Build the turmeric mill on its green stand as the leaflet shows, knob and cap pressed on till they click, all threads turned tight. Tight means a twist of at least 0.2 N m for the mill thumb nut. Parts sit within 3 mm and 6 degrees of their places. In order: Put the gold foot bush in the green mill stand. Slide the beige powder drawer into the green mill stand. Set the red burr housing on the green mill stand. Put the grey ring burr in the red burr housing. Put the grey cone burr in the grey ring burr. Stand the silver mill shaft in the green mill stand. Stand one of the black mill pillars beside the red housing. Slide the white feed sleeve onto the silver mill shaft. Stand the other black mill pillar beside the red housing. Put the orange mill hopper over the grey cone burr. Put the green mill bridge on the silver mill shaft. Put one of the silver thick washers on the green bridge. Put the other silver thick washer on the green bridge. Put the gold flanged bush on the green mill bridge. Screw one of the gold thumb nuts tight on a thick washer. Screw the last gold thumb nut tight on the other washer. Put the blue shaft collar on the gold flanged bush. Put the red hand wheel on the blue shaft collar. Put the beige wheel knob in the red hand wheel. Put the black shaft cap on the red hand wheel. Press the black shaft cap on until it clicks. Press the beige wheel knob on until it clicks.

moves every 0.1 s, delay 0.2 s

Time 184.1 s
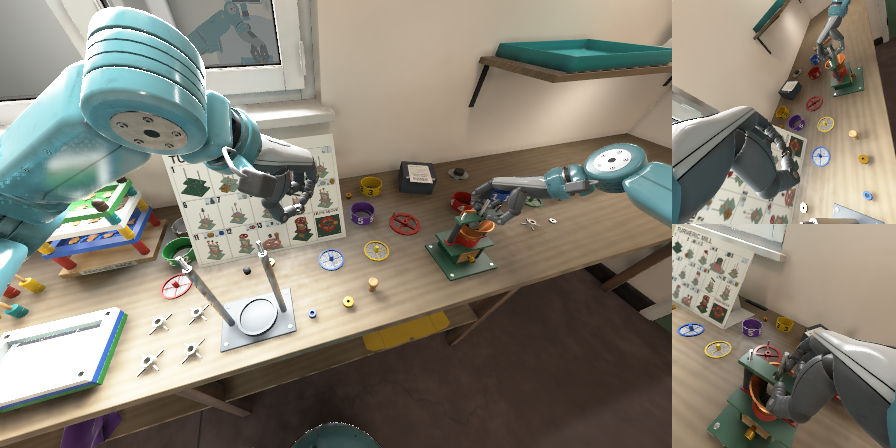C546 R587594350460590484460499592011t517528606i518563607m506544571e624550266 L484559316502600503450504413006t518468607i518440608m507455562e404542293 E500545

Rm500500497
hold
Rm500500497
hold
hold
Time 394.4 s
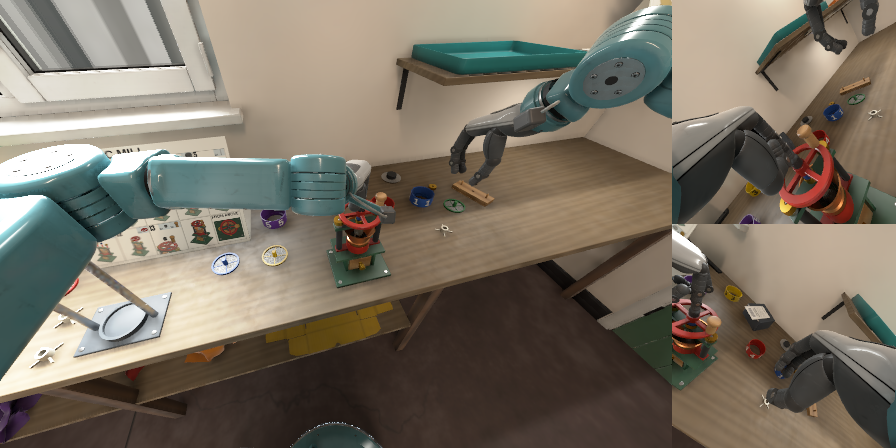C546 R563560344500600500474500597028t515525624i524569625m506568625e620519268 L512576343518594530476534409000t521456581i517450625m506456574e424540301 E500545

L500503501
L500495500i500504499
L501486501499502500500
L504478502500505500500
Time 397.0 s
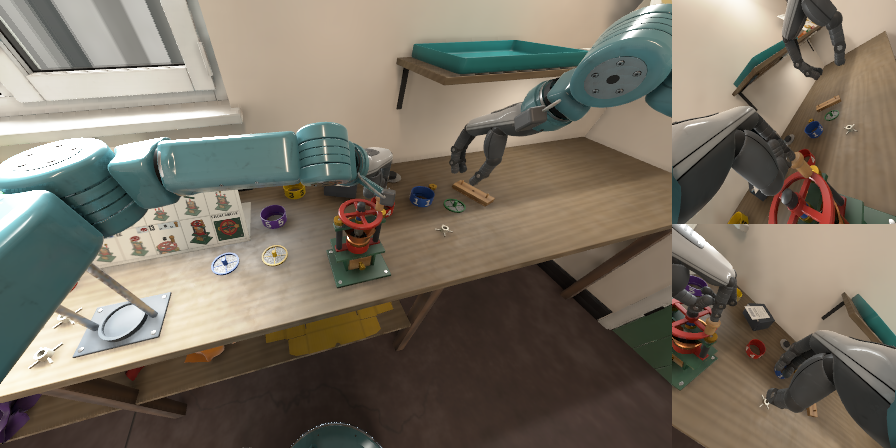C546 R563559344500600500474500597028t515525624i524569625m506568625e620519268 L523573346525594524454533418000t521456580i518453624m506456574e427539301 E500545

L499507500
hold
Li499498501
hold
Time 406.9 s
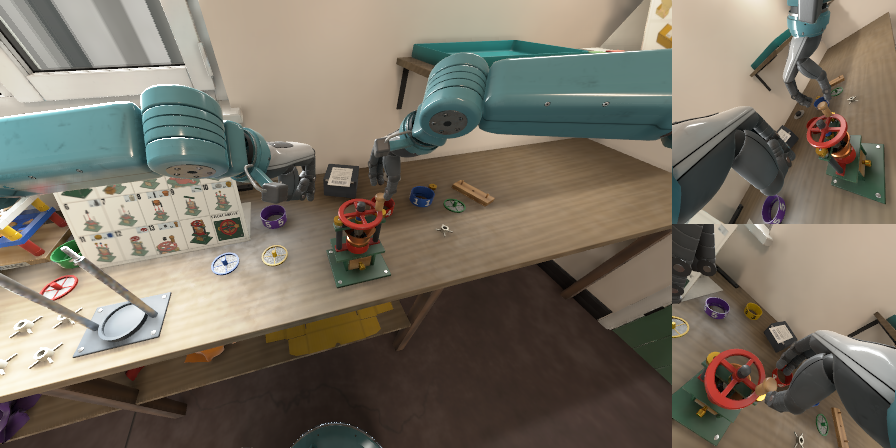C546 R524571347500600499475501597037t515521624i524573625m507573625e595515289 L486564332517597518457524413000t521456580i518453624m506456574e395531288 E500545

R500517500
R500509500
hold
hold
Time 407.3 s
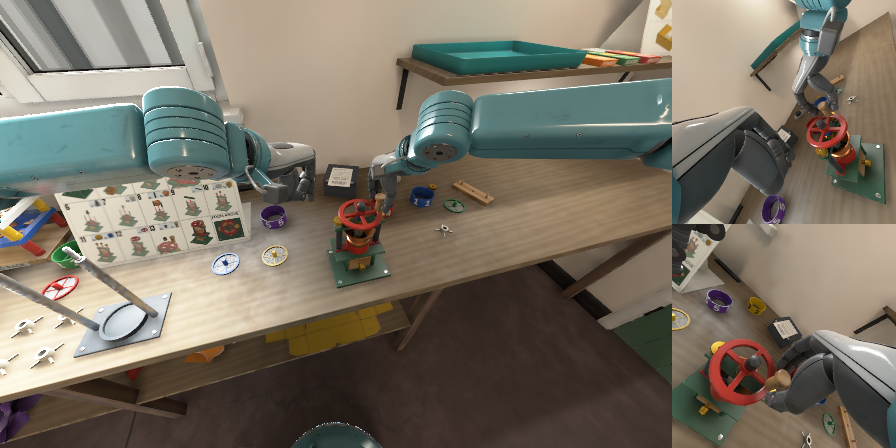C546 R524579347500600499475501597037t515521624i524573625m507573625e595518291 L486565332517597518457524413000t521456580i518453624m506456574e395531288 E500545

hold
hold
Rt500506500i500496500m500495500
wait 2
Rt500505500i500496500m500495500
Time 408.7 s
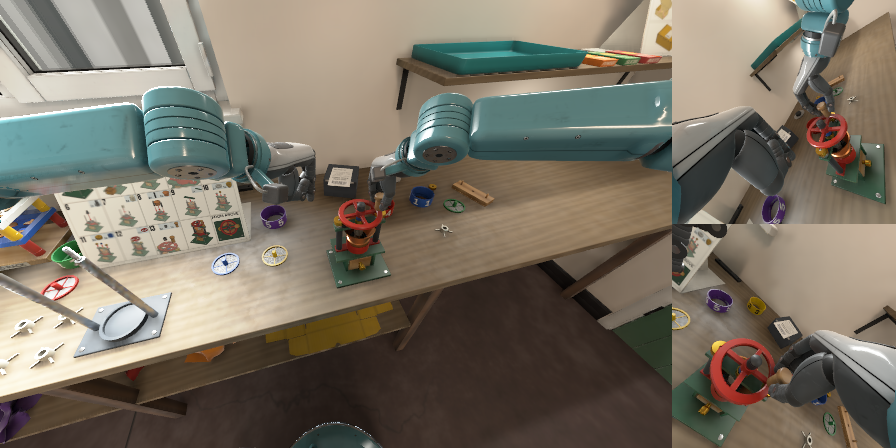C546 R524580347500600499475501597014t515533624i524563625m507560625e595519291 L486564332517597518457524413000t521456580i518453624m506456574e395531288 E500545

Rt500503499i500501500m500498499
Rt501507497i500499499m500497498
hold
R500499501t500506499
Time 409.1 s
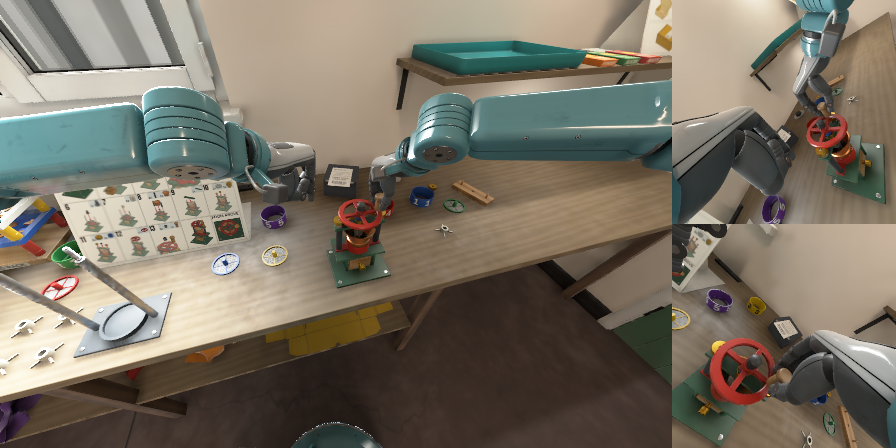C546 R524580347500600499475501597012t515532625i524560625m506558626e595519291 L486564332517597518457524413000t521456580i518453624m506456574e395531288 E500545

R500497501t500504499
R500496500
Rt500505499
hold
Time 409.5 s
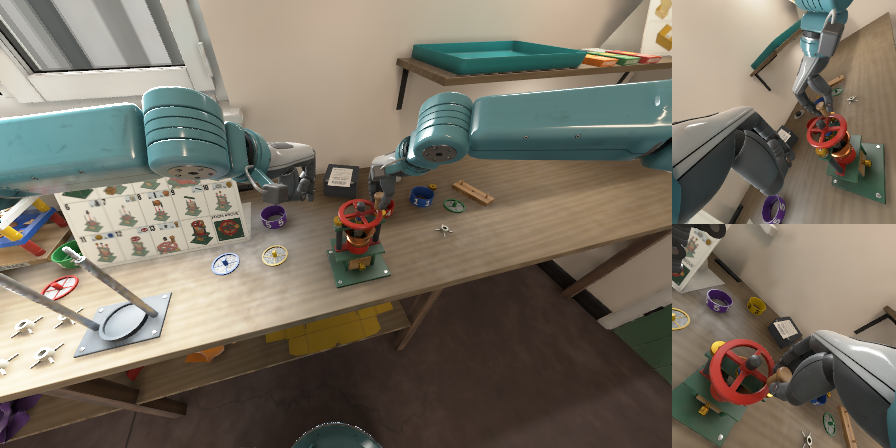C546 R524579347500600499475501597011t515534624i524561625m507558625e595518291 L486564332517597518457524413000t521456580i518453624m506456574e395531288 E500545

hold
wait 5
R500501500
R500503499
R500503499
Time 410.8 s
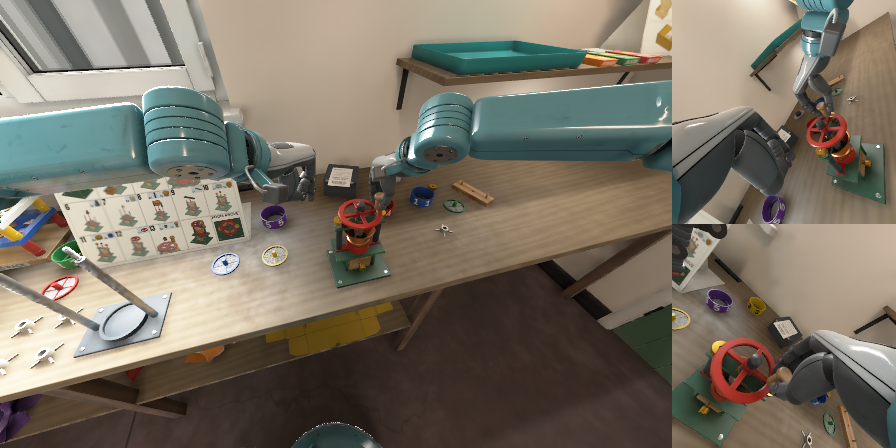C546 R524579347500600499475501597011t515534625i524561625m507558625e595519291 L486564332517597518457524413000t521456580i518453624m506456574e395531288 E500545

Rt500498500i500503500m500502500
Rt500497500i500503500m500503500
Rt500494500i500506500m500508500
Rt500489500i500511501m500513500
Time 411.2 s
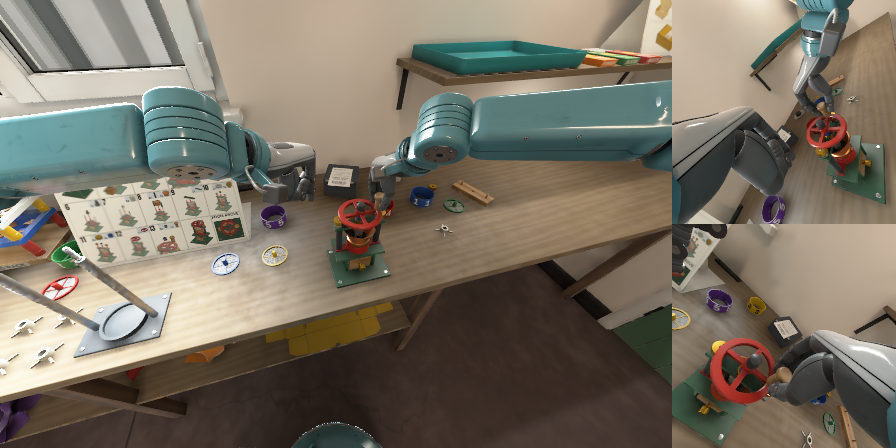C546 R524579347500600499475501597016t515532625i524564625m507560626e595519291 L486564332517597518457524413000t521456580i518453624m506456574e395531288 E500545

Ri500508501m500510500
Ri500504500
hold
hold
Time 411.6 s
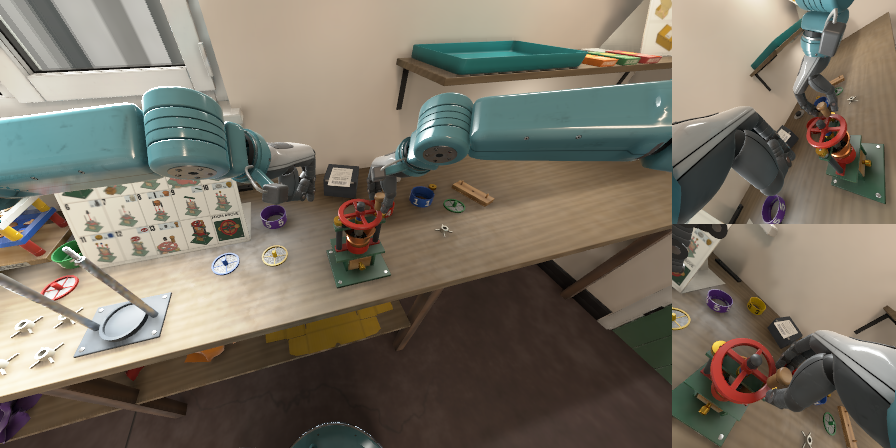C546 R524579347500600499475501597035t515522625i524573626m507571626e595519291 L486564332517597518457524413000t521456580i518453624m506456574e395531288 E500545

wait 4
R500490500 L492496497499500501500
R500480500t500499500i500501500m500502500 L483492493498499501500
R501473499t500493500i500507500m500507500 L476488491498499501500
R503473497t500488500i500512500m500512500 L475487490499499501500
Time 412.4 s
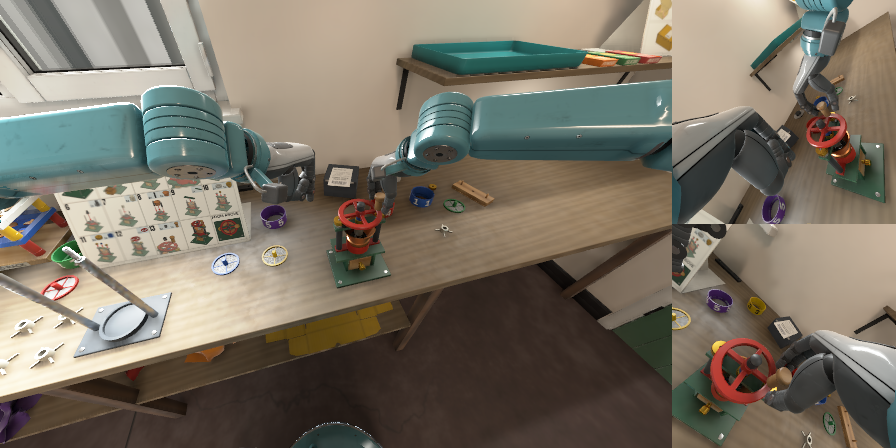C546 R524578347500600499475501597036t515521625i524573625m507572626e595518290 L485564332516597518456523413000t521456580i518453624m506456574e394531287 E500545

R510476492500499500500 L479489492499499501500
R519481485500498500500e519490483 L485492494
R529483477500498500500 L492496497499500501500
R536484471500498500500
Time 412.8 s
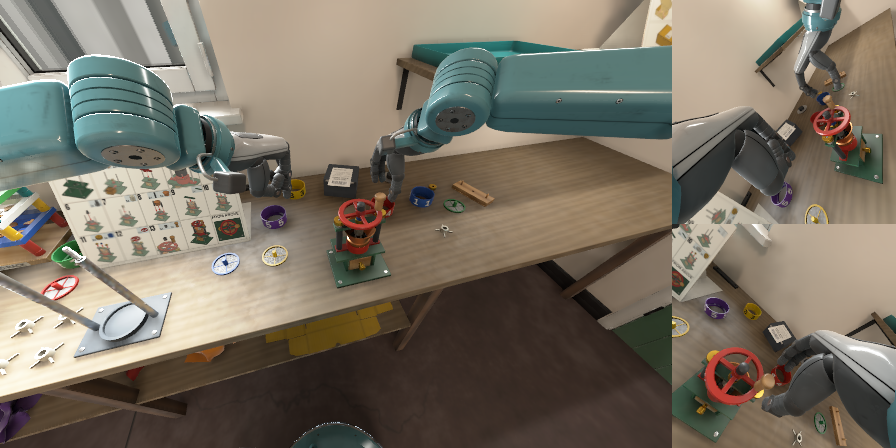C546 R527567344500600500474500597058t515511625i524584625m507583626e600513286 L475559328515598516458521412000t521456580i518453624m506456574e386529280 E500545

R540484468500497500500
R542485467500496500500 L501500500
R541486468
R538487470499497499500
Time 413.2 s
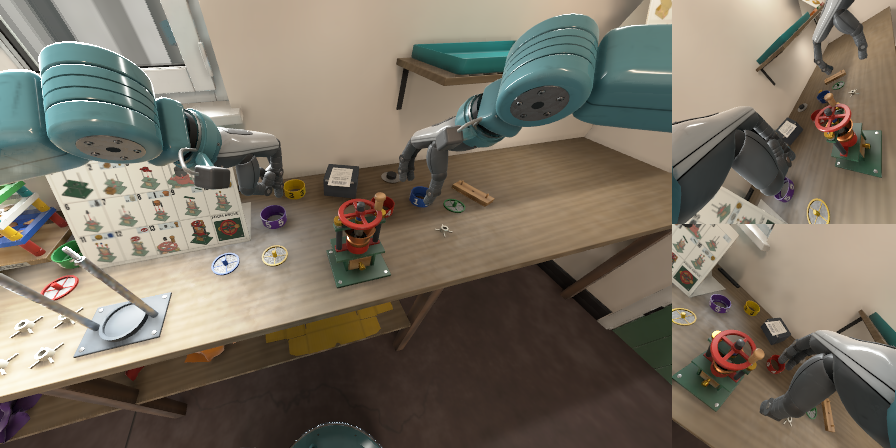C546 R539560334500600500471500596060t515509625i524585625m507584626e611513276 L473558327514598516457520412000t521456580i518453624m506456574e386529279 E500545

R532489474
R527491478499498499500
R521493484500498500500
R515495489
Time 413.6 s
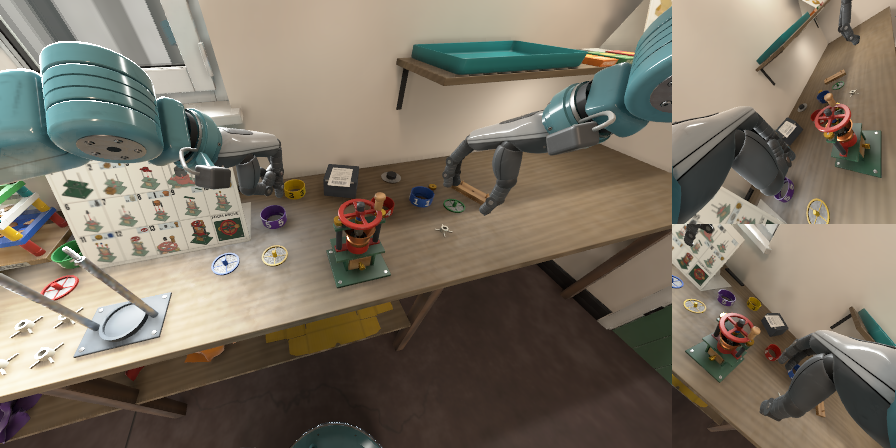C546 R555555322500600500467500594060t515509625i524585625m507584626e624518260 L473558327514598516457520412000t521456580i518453624m506456574e386529279 E500545

R507498494
R502499498
hold
hold
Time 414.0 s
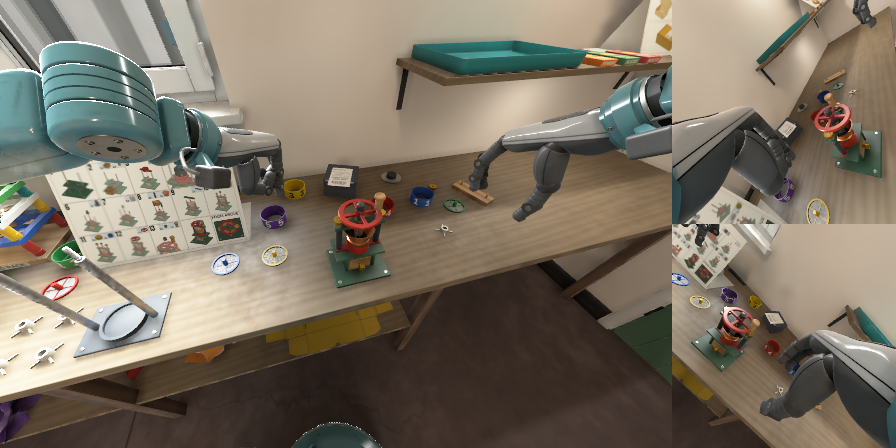C546 R561553317500600501465499594060t515509625i524585625m507584626e629522253 L473558327514598516457520412000t521456580i518453624m506456574e386529279 E500545

hold
Lt500500502i499496501
Lt499502518i499484504m500499510
Lt497519538i499463504m498487533
Lt494542541i502454502m498457548
Lt495553527i503459498m498442540
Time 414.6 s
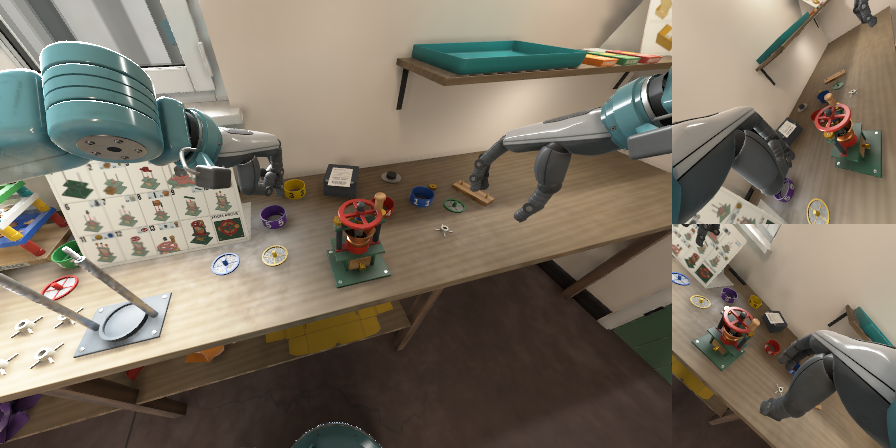C546 R561553317500600500466500594060t515509625i524585625m507584626e629522253 L473558327514598516457520412000t521456584i517450625m506457576e386529279 E500545

Lt497541508i504474496m500448519
Lt500519500i503485496m501473503
Lt500508499i502492498m500489499
Lt500503499
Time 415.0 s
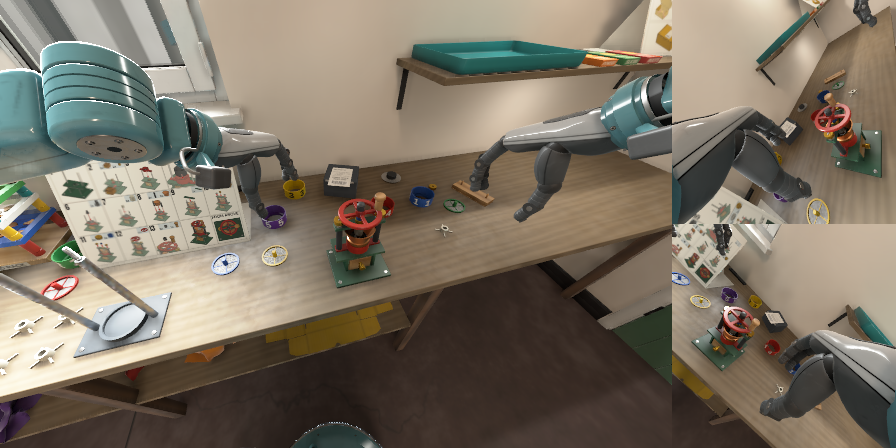C546 R561553317500600500466500594060t515509625i524585625m507584626e629522253 L473558327514598516457520412086t515504625i519402626m504404626e386529279 E500545

hold
hold
hold
hold
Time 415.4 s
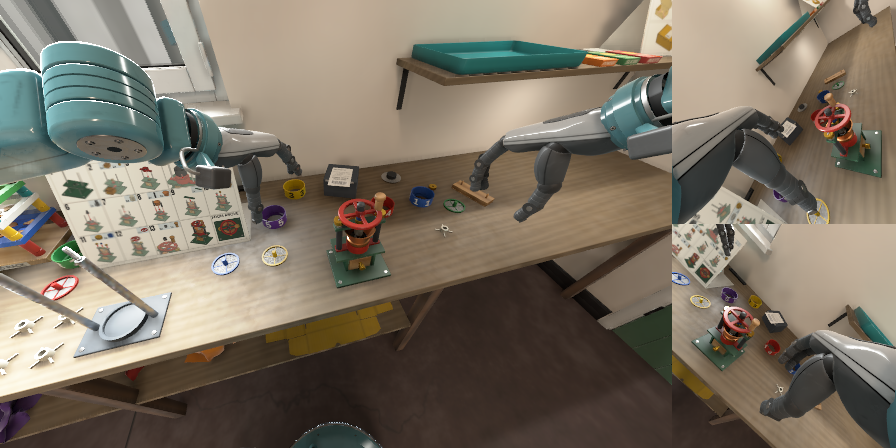C546 R561553317500600500466500594060t515509625i524585625m507584626e629522253 L473558327514598516457520412096t515512623i521394624m504394625e386529279 E500545

hold
hold
hold
hold
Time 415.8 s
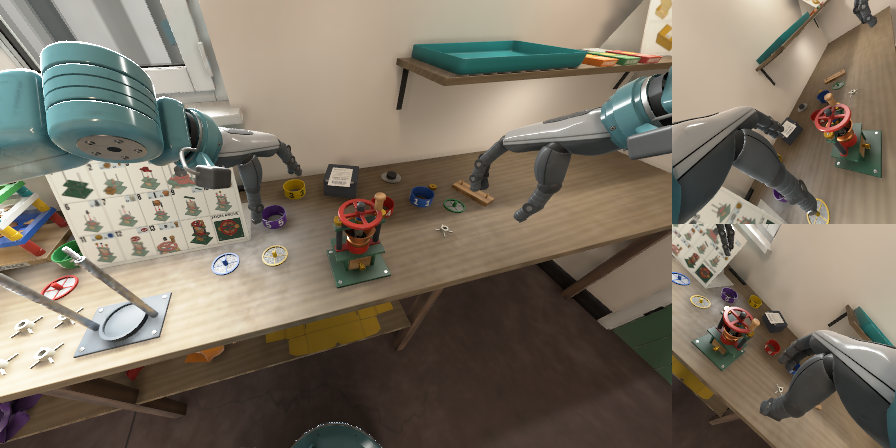C546 R561553317500600500466500594060t515509625i524585625m507584626e629522253 L473558327514598516457520412096t515512623i521394624m504393625e386529279 E500545

hold
hold
hold
hold
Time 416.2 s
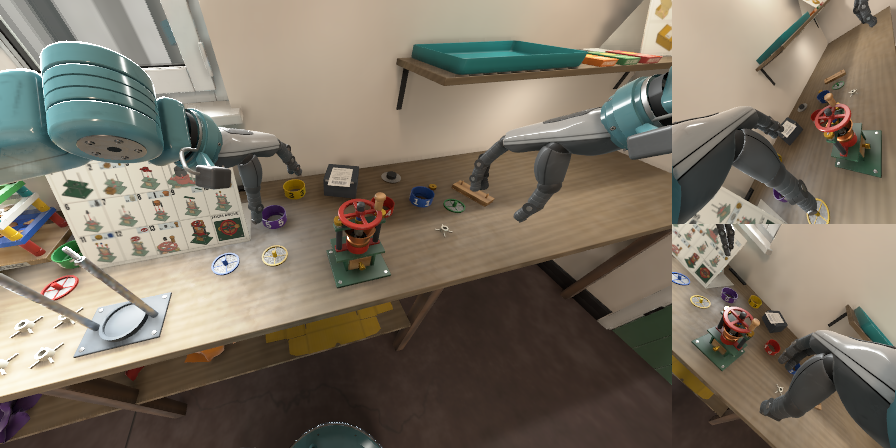C546 R561553317500600500466500594060t515509625i524585625m507584626e629522253 L473558327514598516457520412096t515512623i521394624m504393625e386529279 E500545

done
